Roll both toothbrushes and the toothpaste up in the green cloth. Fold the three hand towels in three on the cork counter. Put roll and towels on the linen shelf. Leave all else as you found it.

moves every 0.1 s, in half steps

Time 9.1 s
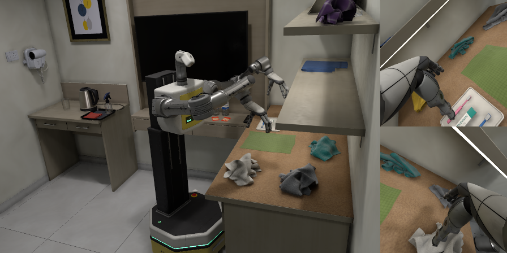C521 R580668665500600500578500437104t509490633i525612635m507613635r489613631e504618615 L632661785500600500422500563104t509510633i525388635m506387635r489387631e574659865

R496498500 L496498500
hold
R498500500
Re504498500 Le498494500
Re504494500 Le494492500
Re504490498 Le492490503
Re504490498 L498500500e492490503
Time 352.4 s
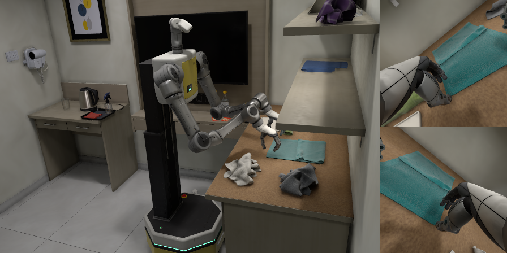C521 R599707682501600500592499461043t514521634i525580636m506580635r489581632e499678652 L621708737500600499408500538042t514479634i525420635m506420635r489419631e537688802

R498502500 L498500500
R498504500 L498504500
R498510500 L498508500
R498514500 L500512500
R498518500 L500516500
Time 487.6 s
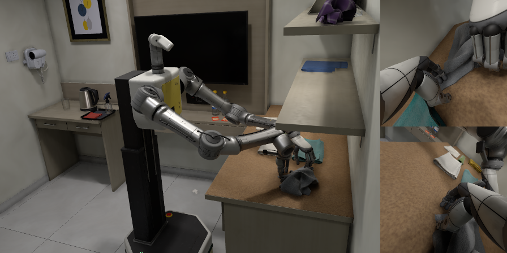C521 R600715623500600500530500595037t514524635i525577635m506578635r489577632e511650581 L634716645502600497439503579037t514476634i525423636m507422635r489422631e556670729

R498502502 L507498487
R496504500 L507496489
L506498494
R496500500 L502498496
L500498498
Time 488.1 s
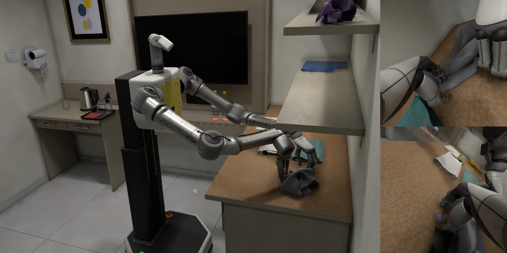C521 R600716623500600500530500595038t514524635i525577635m506578635r489577632e511651582 L636716642502600497439503579037t514476634i525423636m507423635r489422631e557668725

R498500500
Rt500501499
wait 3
L498498500
R498500498
R498502498 L498500498
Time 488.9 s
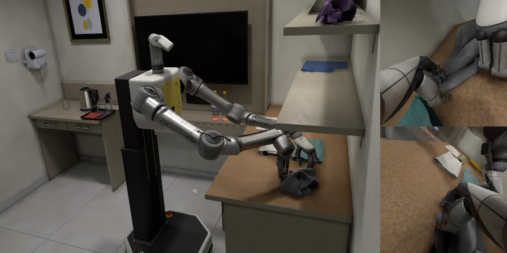C521 R600717623500600500530500595037t514525634i525577635m506578635r489577632e511651582 L636716642502600497439504579037t514476634i525423636m507423635r489422631e557668725

R498502498t500500501
hold
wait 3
R496500500 L496500500m500499500
R496502500 L496502500
Rt500499500 L498502500
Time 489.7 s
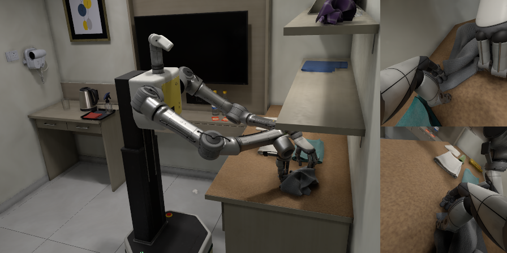C521 R600717623500600500530500595037t514524634i525577635m506578635r489577632e511651582 L636717642502600497439504579037t514476634i525423636m507423635r489422631e557668725

R498504500 L498502500
L498504500
Li500499500
hold
Rm500499500
Rt500500499 Li500499500m499498501
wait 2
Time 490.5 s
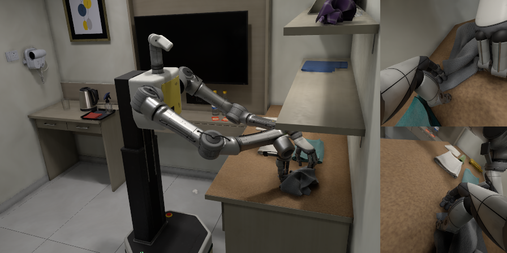C521 R600717623500600500530500595037t514524634i525577635m507577635r489577632e511651583 L636717642502600497439504579037t514476634i525423635m506423635r489422631e557668725

R496502500r500499500 Lm500498501
Rt500504500i500498500m500499500r500496500
Rt500509499i499496499m500497499r500495500 Lt500501500i501498500
Rt500508499
Rt500505500i500496500m500498500r500497500
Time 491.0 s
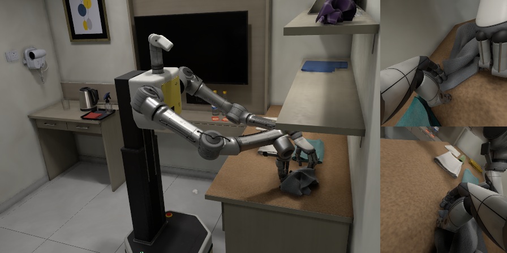C521 R600717623500600500530500595028t515530633i524575634m506575634r489573632e511651583 L636717642502600497439504579037t514476634i525422635m506423635r489422631e557668725

Rt499501500i500498500
R498502500t500503500i500497500m500498500r500498500 Lt500498501i500501501m500501501r500503500
Rt500505499i500496500m500497500r500498500 Lt501496500i500504500m500504500r500505500
R498504498t500506499i500495500r500498500 Lt501495500i500505500m500505500r500505500
Rt500505499i500495499m500497500r500497500 Lt501494500i500506500m500505500r500505500
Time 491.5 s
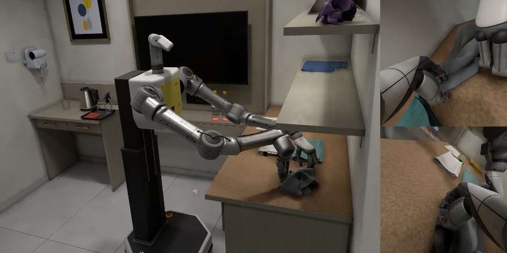C521 R600717623500600500530500595020t516536633i525572635m506571635r489569632e511651583 L636717642502600497439504579030t515472634i525425635m506426635r489427631e557668725

Rt500504499i500495499 Li500505500m500505500r500505500
Rt499503500i499494499m500497500r500497500 Lt501496500i500506500m500505500r500505500
Rt499502500 Lt501496500i500507500m500505500r500505500
Rt499502500i499494499 Lt501495500i500507500m500505500r500505500
R496506496t499502500i500494499m500498500r500498500 Lt501496500i499508499m500506500r500505500
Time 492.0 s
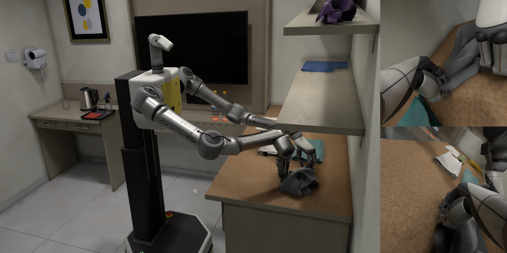C521 R600717623500600500530500595013t517539632i524570635m506568635r489566632e511651583 L636717642503600496439504579018t516465634i526432637m506431636r489435632e557668725

Rt499502499i500494499 L496506502t501495500i499509499m500506500r500505500
Rt499502499i500494499m500498499r500498500 Lt501495500i499508499m500506500r500506500
Rt499502500r500498500 Lt501495500i500508499m500506499r500506500
Rt499501500m500499500 Lt501495500i500508499m500506499r500506500
Rt499501500 Lt501495500i500507500m500501500r500506500
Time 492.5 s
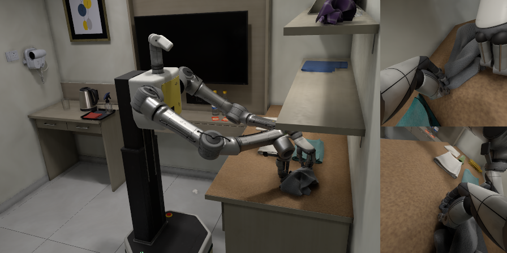C521 R600717623500600501530499595009t517542632i525568635m506566634r489563632e511651583 L636717642503600496439504579006t517461635i525440636m506437636r489443632e557668724

Rt499501500i500494499m500499500r500499500 Lt501494499i499502499r500506500
Rt499501500 Lt501492499
Rt499502500m500498500r500499500 Lt501494498i499507498m500503499r500501499
Rt499502499i499495499r500498500 Lt501490497i499510498m500504499
Rt499502499 Lt501488495i498512496m500505498r500499500
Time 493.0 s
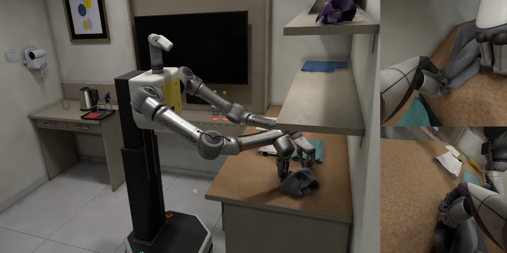C521 R600717623500600500530499595004t518544631i525565635m506564634r489561632e511651583 L636716642502600497439504579002t517459635i526442637m507437636r489448631e557668724

Rt499501500i499495499m500499500 Lt501487495
R496506494t499501500 Lt501487496i498510497
R495506492t499501500m500499500 L498506502t501487496
R495506492t499501500i500495499m500499500r500499499 L498506500t501487496
R495506490t499501500 L498508500t501487496
Rt499501500m500499500r500499500 Lt501487496
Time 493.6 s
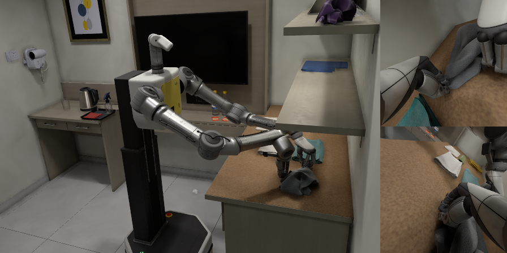C521 R600717623500600500530499595002t518545632i525564635m506563635r489560631e511651583 L637716642502600497439504579002t517459635i526444636m507438635r489448631e557668724

Rt499502500i499495499m500498500r500499500 Lt502486496
Rt499502500r500498500 Lt502486496
R496506494t499502499m500498499 L496506502t502486496
Rt500503499i499495499m500498499r500498500 Lt502486496m500504499
Rt499503499 Lt502486496
Rt499503499 Lt502486496r500501500
Rt499502499i500494498 Lt502486496
Rt499502499 Lt502486496
Rt499502499 Lt502486495m500505498
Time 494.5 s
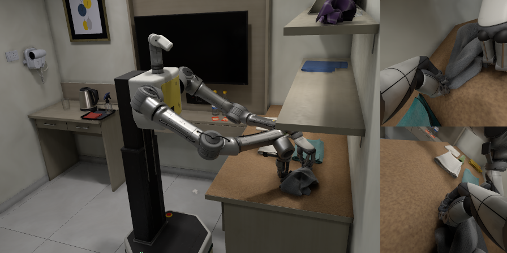C521 R600717622500600500530500595000t518545632i525561635m506561635r489557631e511651582 L637716642502600497439504579002t517459635i526444636m507438636r489449631e557668724

Rt499503500m500498500 Lt502486495
Rt499503500i499496499 Lt502486495
Rt499503499 Lt502486496
Rt500503499i499496499m500497499r500499500 Lt502485496
Rt500504499m500496499 Lt502485496
Rt500504499 Lt502486496
Rt500504499 Lt502486495
R496508496t500504498r500499500 Lt502486495i497510496
Rt500504498 Lt502486495
Rt500504499 Lt502486495
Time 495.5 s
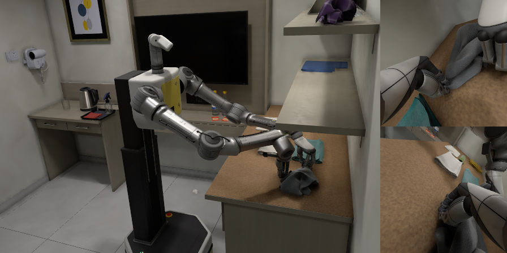C521 R600717622501600500530500596000t518545632i524559635m507561635r489556631e511651582 L636716642502600497439504579002t517459635i526443636m507438636r489449631e557668724

Rt500504499 Lt502486496
Rt500504499 Lt502486496
Rt500504498 Lt502486496
R496506496t500509497i499494498m500495499 L498504502t502481494i497513496m499506498
R496504496t502519492i498488495m500492497 L498502500t504471487i495519492m499509496
R496500496t503525488i498485494m499490496 L498500500t505465483i494523490m499511495
R496494498t503525488i498485494 L496494500t505465483i492521491
R496488498t502524488r500499500 L494486502502500500500t504466484i490519492
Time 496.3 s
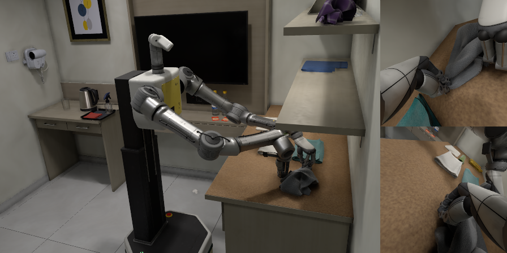C521 R600717622500600500530500596000t518548632i525557634m506561635r489556631e511651582 L637716642502600497439504579000t517456635i529445636m506441635r489449631e557668724

R496480500t502523489 L494482502t504466484i492520491m500509496
R496476500t502522489m500490496 L494480502t504466484
R494476500500502500500t502523488r500499500 L492478505t504466484
R494476498t502523488i496485493r500498500 L490478507498498500500t504466483i493521490
R492476495500502498500t502523488m500490495 L487476509498496498500t504466483i493522490
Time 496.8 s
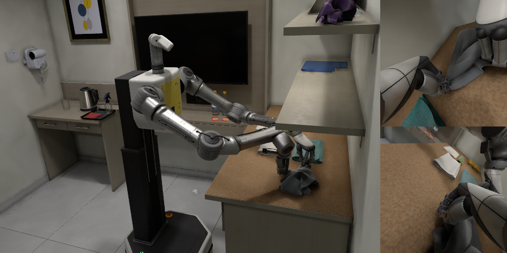C521 R599713621500600500531500595000t519549631i526557634m506560635r489555632e510650579 L636712642502600498439503579000t518455635i527444636m507441635r489449631e558668726

R491472493498504496500t502523488 L483474509498494498500t504466483m499510495
R487472493498504496500t502523488 L481474509498494498500t504466483
R487472491500504496500t502523488 L479474512496494498500t504466483
R485472489500504496500t502523488 L479472512496494496500t504466483
R485472487498506496500t502523488 L475472514496494496500t504466483
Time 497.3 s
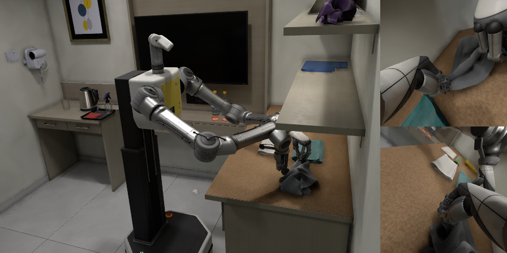C521 R598706619503600499533500594000t519549631i526557634m506560635r489554632e506648572 L632706645504600495435507576000t518455635i527444636m506441635r489449631e555671732

R481468485498508494500t502523488 L473468514496492496500t504466483
R481468483498508494500t502523488 L469468516496492496500t504466483
R481470483498508494500t502523488 L469470512496494496500t504466483
R483474485500506496500t502523488 L473476512498494496500t504466483
R485480489500504496500t502523488 L481480509t504466483
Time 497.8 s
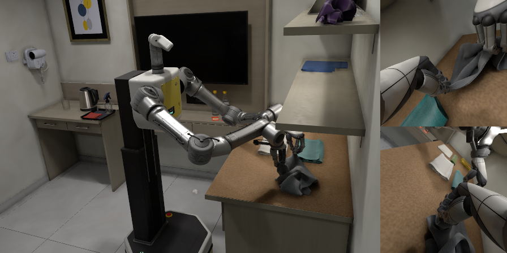C521 R593698615508600496540500592000t519549631i526557634m506560635r489554632e499647565 L624698648509599491430513571000t518455635i526444636m506441635r489449631e552676738

R489486493t502523488 L486486507498496498500t504466483
R494494498500502498500t502523488 Lt504466483
R498496500500502500500t502523488 Lt504466483
Rt502523488 Lt504466483
Rt502523488 Lt504466483
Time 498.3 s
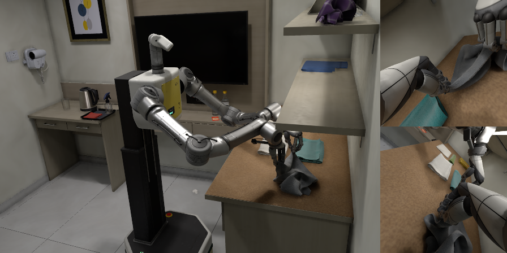C521 R592696614509600496542500591000t519549631i526557634m506560635r489554632e497647563 L623696649510599491429514569000t518455635i526444636m506441635r489449631e551677739

Rt502523488 Lt504466483
Rt502523488 Lt504466483
Rt502523488 Lt504466483
R496496500498500498500t502523488 L492496503500498500500t504466483
R490492497498498496500t502523488 L480490505500496500500t504466483
R481484493498496494500t502523488e489490485 L463484511498492498500t504466483
R473474492495496490500t502523488 L445474516496486494500t504466483
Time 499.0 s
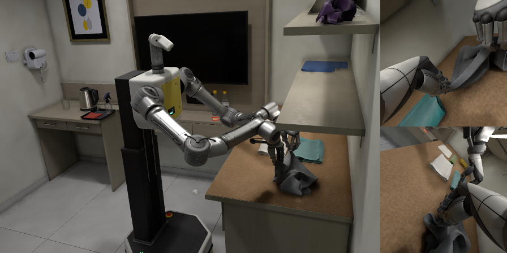C521 R590694613512599494540500592000t519549631i526557634m506560635r489554632e496646561 L618694650511599490427515566000t518455635i526444636m506441635r489449631e549679740

R467466490495496488500t502523488 L431468519496484494500t504466483
R461462489493494486500t502523488 L425462522495484492500t504466483
R461460489493494486500t502523488 L427460519495486492500t504466483
R461460491493494486500t502523488 L431458517495488492500t504466483
R461456493495494486500t502523488 L439456515495492492500t504466483
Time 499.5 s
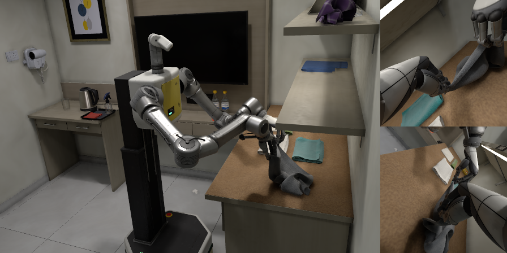C521 R581685610525596489536501593000t519550631i526557634m506560635r489556632e486643553 L601684655520597487420524555000t518455635i526444636m506441635r489449631e540687743

R460454495495494488500t502523488 L447454512495498492500t504466483
R458450497493494488500t502523488 L455452509495500492500t504466483
R454446501491496489500t502523488 L459446509493500492500t504466483
R454444501493496488500t502522488r500494497 L461442511493500490500t504466483e506496500
R458440503493496488500t502522488 L465440511493500490500t504466483
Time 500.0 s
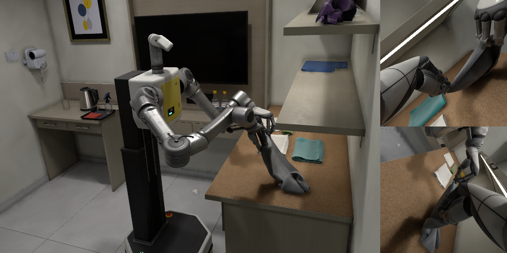C521 R571671609536592485531503595000t519550631i526557634m506559635r489557633e477638545 L590671657528594481422533553000t518455635i526444636m506441635r489449631e537689743

R464438505493498488500t502522488r500493497 L471440508495500492500t504466483
R472438506495500490500t502522489r500492497 L477438508495500492500t504466483
R478438506497500492500t502522489 L481438509495500492500t504466483
R482436507497500492500t502522489r500494497 L483436509495500492500t504466483
R484432507495500492500t502522489r500495497 L483434509495500492500t504466483
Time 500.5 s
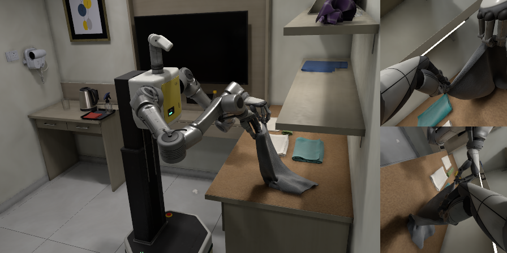C521 R565655611544588482531504595000t519550631i526557634m505559635r489557633e473631542 L585655658534591477425541552000t518455635i526443636m506441635r489449631e541686740

R484432507495502492500t502522489 L485430509495500492500t504466483
R486430505498502494500t502522489r500493497 L487432509496500494500t504466483
R490430505498500494500t502522488 L490432507498500494500t504466483
R494430504498500496500t502522488 L492430505498500496500t504466483e540458475
R496428502500502496500t502522489 L496428502t504466483
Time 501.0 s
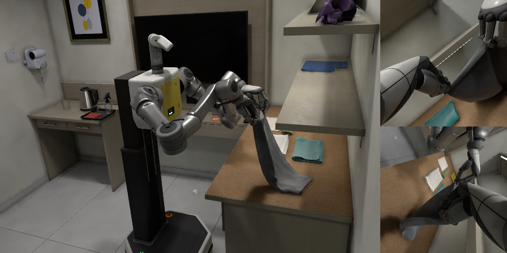C521 R563638612548585480531505595000t519550631i526557634m505559635r489555632e474622540 L583638659538589474427546550000t518455635i526443636m506441635r489449631e549678734

R498424502500502498500t502522489 L498424502t504466483
R498416500500500498500t502522489 L498418502t504466483
R500412502498500496500t502522489 L498412502t504466483
R500410502t502522489 L498412502t504466483e550422472
R500414502t502522489 L498416504t504466483e561404511
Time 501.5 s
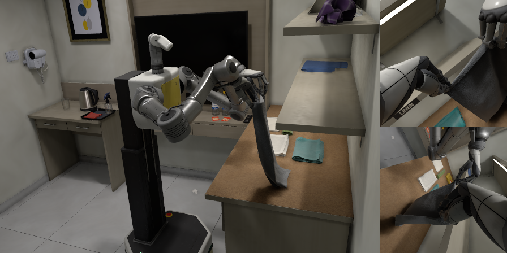C521 R563619612550584479531505595000t519551631i526557635m505559635r489555632e477609541 L583619658538589474427546550000t518455635i526443636m506441635r489449631e561662723

R498422502500502498500t502522489m500490495 L498424506t504466483e563396539
R498438504t502522489 L498438506t504466483e549410540
R498454502t502522488i496484493 L498456504t504466483e530438530
R498472500t502522488 L498474502t504466483e513466517
R498488500t502522489 L498488502t504466483
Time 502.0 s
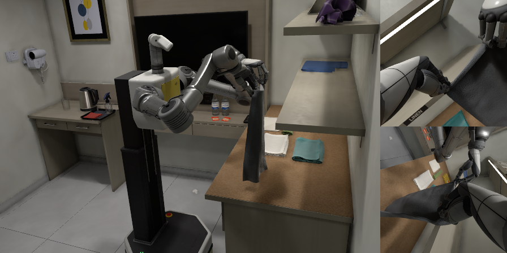C521 R563605612551583479531505595000t519551631i526557635m505559635r489555632e479601542 L582605659538589474427546550000t518455635i526443636m506441635r489449631e572642730

Rt502522489 Lt504466483
Rt502522489 Lt504466483
Rt502522488 Lt504466483
Rt502522488m500489495 Lt504466483
Rt502522488 Lt504466483
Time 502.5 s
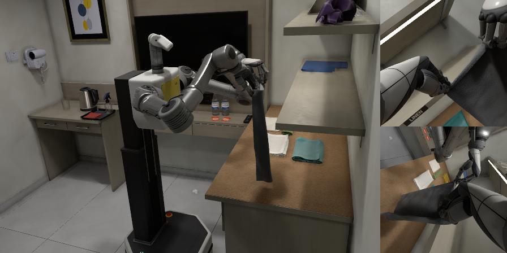C521 R563605612551583479531505595000t519551631i526557635m505559635r489555632e479600542 L582605659538589474427546550000t518455635i526443636m506441635r489449631e572641730

Rt502522488 Lt504466483
Rt502522488 Lt504466483
Rt502522488 Lt504466483
Rt502522488 Lt504466483
Rt502522488 Lt504466483
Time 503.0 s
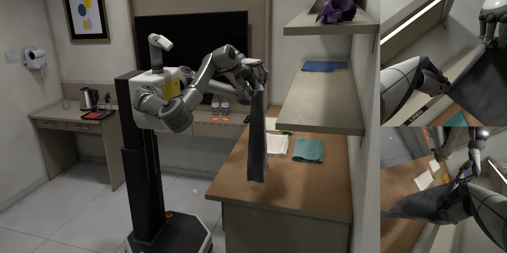C521 R563605612551583479531505595000t519551631i526557635m505559635r489555632e479600542 L582605659538589474427546550000t518455635i526443636m506441635r489449631e572641730

Rt502522488 Lt504466483
Rt502522488 Lt504466483
Rt502522488 Lt504466483
Rt502522488 Lt504466483
Rt502522488 Lt504466483
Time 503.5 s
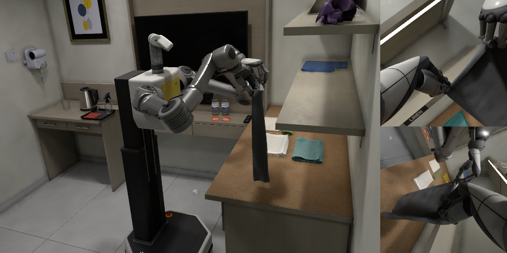C521 R563605612551583479531505595000t519551631i526557635m505559635r489555632e479600542 L582605659538589474427546550000t518455635i526443636m506441635r489449631e572641730

Rt502522488 Lt504466483
Rt502522488 Lt504466483
Rt502522488 Lt504466483
Rt502522488 Lt504466483
Rt502522488 Lt504466483
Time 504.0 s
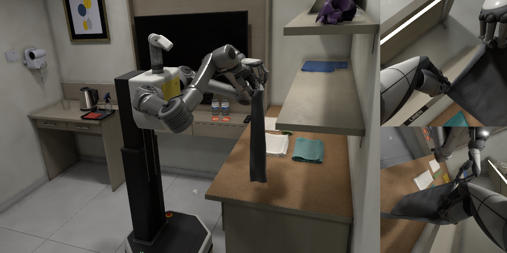C521 R563605612551583479531505595000t519551631i526557635m505559635r489555632e479600542 L582605659538589474427546550000t518455635i526443636m506441635r489449631e572641730

Rt502522488 Lt504466483
Rt502522488 Lt504466483
Rt502522488 Lt504466483
Rt502522488 Lt504466483
Rt502522488 Lt504466483
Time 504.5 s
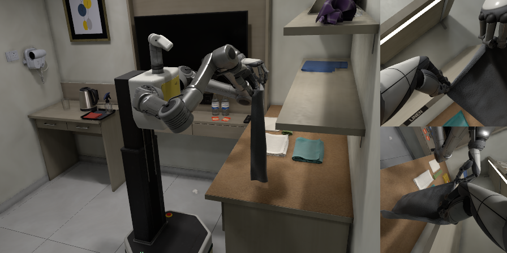C521 R563605612551583479531505595000t519551631i526557635m505559635r489555632e479600542 L582605659538589474427546550000t518455635i526443636m506441635r489449631e572641730

Rt502522488 Lt504466483
Rt502522488 Lt504466483
Rt502522488 Lt504466483
Rt502522488 Lt504466483
Rt502522488 Lt504466483
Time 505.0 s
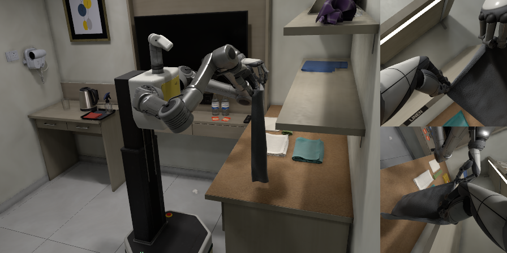C521 R563605612551583479531505595000t519551631i526557635m505559635r489555632e479600542 L582605659538589474427546550000t518455635i526443636m506441635r489449631e572641730

Rt502522488 Lt504466483
Rt502522488 Lt504466483
Rt502522488 Lt504466483
Rt502522488 Lt504466483
Rt502522488 Lt504466483
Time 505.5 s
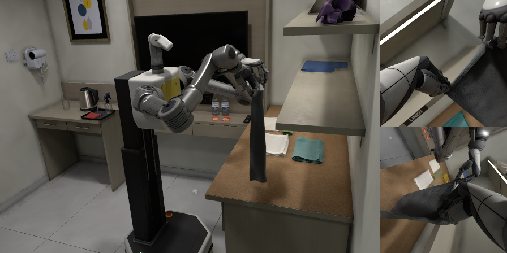C521 R563605612551583479531505595000t519551631i526557635m505559635r489555632e479600542 L582605659538589474427546550000t518455635i526443636m506441635r489449631e572641730

Rt502522488 Lt504466483
Rt502522488 Lt504466483
Rt502522488 Lt504466483
Rt502522488 Lt504466483
Rt502522488 Lt504466483
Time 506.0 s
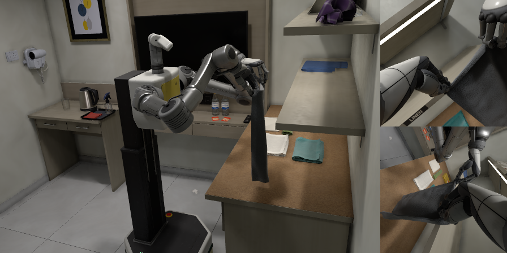C521 R563605612551583479531505595000t519551631i526557635m505559635r489555632e479600542 L582605659538589474427546550000t518455635i526443636m506441635r489449631e572641730

Rt502522488 Lt504466483
Rt502522488 Lt504466483
Rt502522488 Lt504466483
Rt502522488 Lt504466483
Rt502522488 Lt504466483
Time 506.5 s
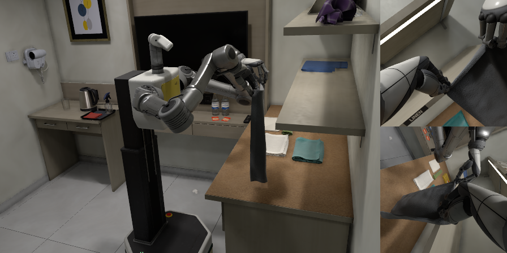C521 R563605612551583479531505595000t519551631i526557635m505559635r489555632e479600542 L582605659538589474427546550000t518455635i526443636m506441635r489449631e572641730

Rt502522488 Lt504466483
Rt502522488 Lt504466483
Rt502522488 Lt504466483
Rt502522488 Lt504466483
Rt502522488 Lt504466483
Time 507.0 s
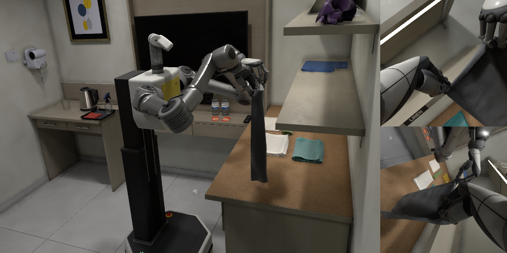C521 R563605612551583479531505595000t519551631i526557635m505559635r489555632e479600542 L582605659538589474427546550000t518455635i526443636m506441635r489449631e572641730

Rt502522488 Lt504466483
Rt502522488 Lt504466483
Rt502522488 Lt504466483
Rt502522488 Lt504466483
Rt502522488 Lt504466483
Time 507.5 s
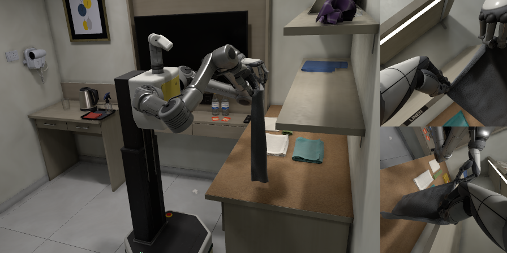C521 R563605612551583479531505595000t519551631i526557635m505559635r489555632e479600542 L582605659538589474427546550000t518455635i526443636m506441635r489449631e572641730

Rt502522488 Lt504466483
Rt502522488 Lt504466483
Rt502522488 Lt504466483
Rt502522488 Lt504466483
Rt502522488 Lt504466483
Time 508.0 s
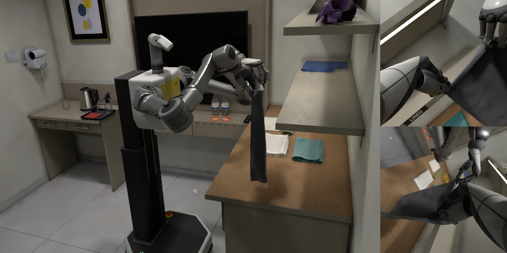C521 R563605612551583479531505595000t519551631i526557635m505559635r489555632e479600542 L582605659538589474427546550000t518455635i526443636m506441635r489449631e572641730

Rt502522488 Lt504466483
Rt502522488 Lt504466483
Rt502522488 Lt504466483
Rt502522488 Lt504466483
R498496500500500500500t502522488 L498498502500500498500t504466483
R496492500500498502500t502522488 L496494504498500496500t504466483e503494518
R494486500500496506500t502522488 L494490506496500494500t504466483e506488530
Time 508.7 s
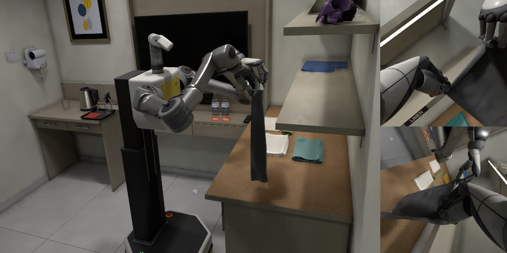C521 R563604612550584479530505595000t519551631i526557635m505559635r489555632e479600542 L582604659540588473428548550000t518455635i526443636m506441635r489449631e572640731

R494482502501494510500t502522488 L493484509493500492500t504466483e506486530
R492478503499494510500t502522488 L491480509493500490500t504466483e506490524
R492476503499494510500t502522488 L491480509493500490500t504466483
R492480503499494510500t502522488 L490484507495502490500t504466483
R494484502501496508500t502522488 L492488505495502492500t504466483
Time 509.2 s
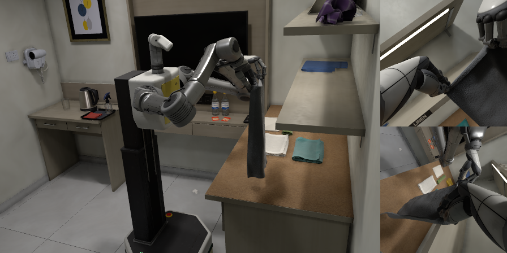C521 R561600612545588481524508597000t519551631i526558635m505559635r489555632e482596544 L581599660546583469431555547000t518455635i526443636m506441635r489449631e574637735

R494492500500498504500t502522488 Lt504466483
Rt502522488 Lt504466483
Rt502522488 Lt504466483
R498498502t502522488 Lt504466483
Rt502522488 L498500504t504466483
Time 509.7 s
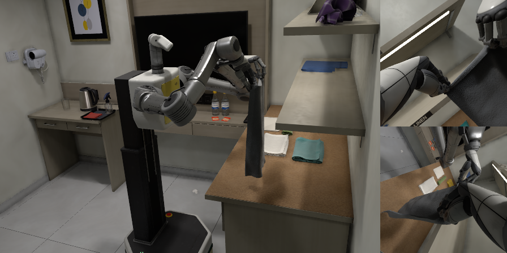C521 R560599612543588482523508597000t519551631i526558635m505559635r489555632e482595544 L580599660547582468433557547000t518455635i526443636m506441635r489449631e574637735

Rt502522488 Lt504466483
Rt502522488 Lt504466483
Rt502522488 Lt504466483
Rt502522488 Lt504466483
Rt502522488 Lt504466483
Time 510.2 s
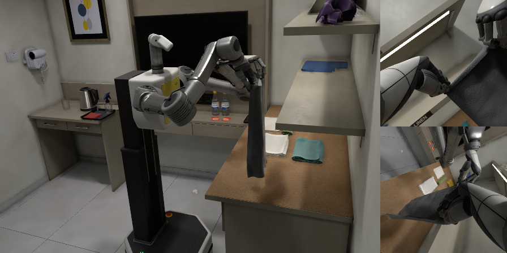C521 R560599612543588482523508597000t519551631i526558635m505559635r489555632e482595544 L580599660547582468433557547000t518455635i526443636m506441635r489449631e574637735

Rt502522488 Lt504466483
Rt502522488 Lt504466483
Rt502522488 Lt504466483
Rt502522488 Lt504466483
Rt502522488 Lt504466483
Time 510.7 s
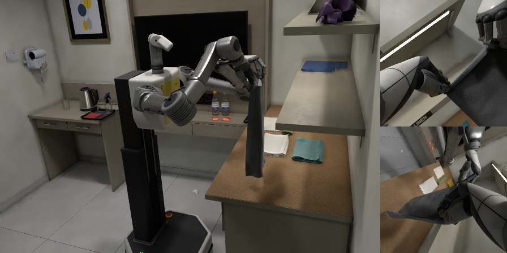C521 R560599612543588482523508597000t519551631i526558635m505559635r489555632e482595544 L580599660547582468433557547000t518455635i526443636m506441635r489449631e574637735

Rt502522488 Lt504466483
Rt502522488 Lt504466483
Rt502522488 Lt504466483
Rt502522488 Lt504466483
Rt502522488 Lt504466483
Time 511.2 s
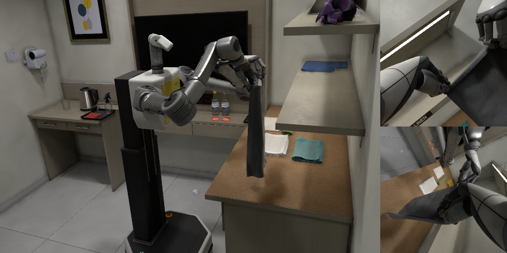C521 R560599612543588482523508597000t519551631i526558635m505559635r489555632e482595544 L580599660547582468433557547000t518455635i526443636m506441635r489449631e574637735

Rt502522488 Lt504466483
Rt502522488 Lt504466483
Rt502522488 Lt504466483
Rt502522488 Lt504466483
Rt502522488 Lt504466483
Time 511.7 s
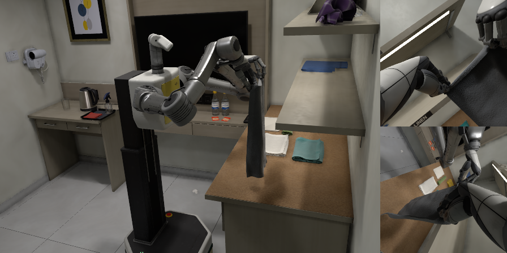C521 R560599612543588482523508597000t519551631i526558635m505559635r489555632e482595544 L580599660547582468433557547000t518455635i526443636m506441635r489449631e574637735

Rt502522488 Lt504466483
Rt502522488 Lt504466483
Rt502522488 Lt504466483
Rt502522488 Lt504466483
Rt502522488 Lt504466483
Rt502522488 Lt504466483
